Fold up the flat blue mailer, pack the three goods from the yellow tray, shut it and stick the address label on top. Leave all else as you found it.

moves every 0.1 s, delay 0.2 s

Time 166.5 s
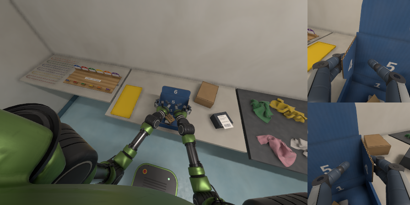C556 R556683361546534582587500451042t500470646i512529647m488529647e553661220 L514683372503534594600500497044t500530646i512470647m488469647e444661250 E515555

Li500500499m500506499
Lm500505499
Rt500501500i500499500 Lt500499500i500501500m500504499
R500500499500498500500t500505500i500494500m500498499 L500500499500502500500t500495500i500504500m500501500
R499500499500494500500m500499500 L500500499500505500500m500501500
R500500498500490500500t500505500i500499500 L499500499500509500500t500495500i500499500m500501500
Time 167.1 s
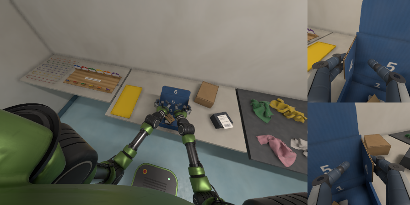C556 R556683361546534582587500451042t500470646i512529647m488529647e553661220 L514683372503535594600500497042t500530646i512471646m488471647e444661250 E515555

R500499497500488500500t500505500 L499499498500512500500t500495500i500499500m500501500
R501499497500487500500t500505500 L498499497500513500500t500495500
R501499496500487500500t500505500 L497499497500513499500t500495500m500501500
R501499496500486500500t500505500 L497499497500513499500t500495500m500501500
R501499495500486500500t500505500 L496499497501514499500t500495500
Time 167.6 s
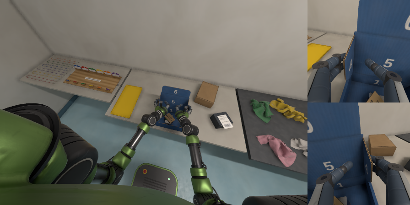C556 R556683360536535587593500462034t500478646i512528647m488529647e553661219 L514683372514535593599501485035t500522646i512470647m488469647e444661249 E515555

R502499495501486500500t500505500 L496499497501514500500t500495500
R502499495501487500500t500505500 L496499497501514500500t500495500
R502499496501487500500t500505500 L496499497500513500500t500495500i500501500
R502499496500487500500t500505500 L496499498500513500500t500495500i500501500
R502499497500489500500t500505500 L497499498500511500500t500495500
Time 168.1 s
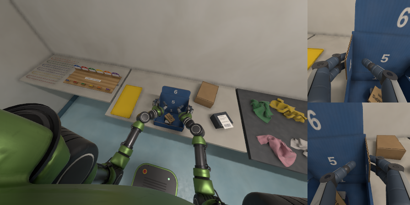C556 R557683359520534592598500479027t500485646i512529647m488529647e552661218 L513683371530534589595500468028t500515646i512469647m488469647e444661248 E515555

R502499497t500505500 L497499499t500495500i500501500
Rt500505500 Lt500495500
R502499499t500501499i500497499m500497499 Lt500499499i500502499m500502499
Rt500504497i500494498m500494498 L499499500t500496498i500505499m500505499
Rt500508495i500490497m500491497 Lt500492495i500509498m500509498
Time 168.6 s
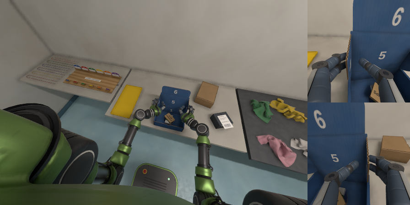C556 R557683358509534593600500490019t500492646i512529647m488529647e552661220 L512683370540534585590500457021t500508646i512469647m488469647e445661249 E515555

Rt500510495i500489497m500489497 Lt500490495i500511498m500511498
Lm500509498
Ri500492498 Lt500495498i500508499m500508499
Rt500503499i500493499m500495499 Lt500496499i500507499m500506499
Lm500506499
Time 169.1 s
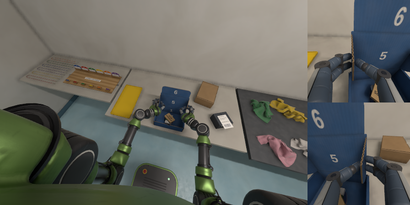C556 R558683358509534593600500490002t500501640i512522645m488520645e552661220 L512683371540534585590500457004t500498640i512477645m488478645e445661249 E515555

Lt500497500i500507499
Rt500503499i500493498m500495499 Lt500496499m500506499
R499499501 L501499500i500507498
R500500504 L502500503t500495498i500508498m500507498
R499502500501499500500t500504499m500495499 L501502499501501499500
R497504491502497500500 L498504490502503499500
R494507480503496500500m500494499 L495507480503504498500i500509498
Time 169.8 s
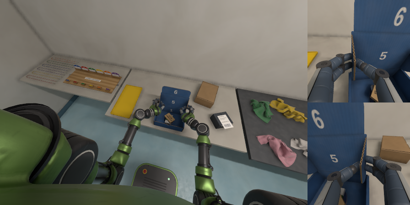C556 R558683359509534593600500490001t500502641i512521645m488519645e552661220 L512683371540534585590500457000t500496641i512478646m488479646e445661250 E515555

R493510474504495500500t500504498i500492498 L494510473503505498500
R492513472504494500500m500493498 L493513471504506498500
R492516472504494500500t500505497 L493516471504506498500t500494497
R492519473504494500500 L493519472504506498500
R492521474504494500500 L494521473503506498500
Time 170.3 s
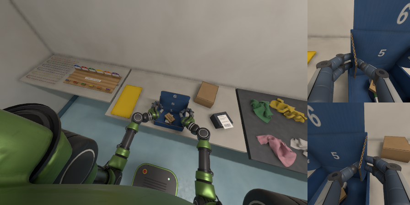C556 R556686352504530595600500495001t500502642i512521645m488519646e551661216 L510686365545530584588500453001t500497642i512478646m488480646e444661245 E515555

R493524475504494500500 L494523474503506498500
R493525477504494500500 L495525476503506498500
R495528479504494500500t500506497i500492499 L494528479503506498500
R498529480504494500500 L493529482503506498500t500493495i500508498
R499525484503495500500m500495499 L493525486502505498500t500492495m500505499
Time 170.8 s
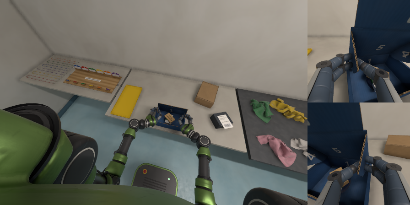C556 R554694343498524597600500503001t500501642i512521645m488518645e549660210 L508693356552524582584500446001t500497643i512478646m488480645e443660238 E515555

R500517489t500507496 L495517490
L498509494501502499500
hold
Ri500493499m500494498
L500501498
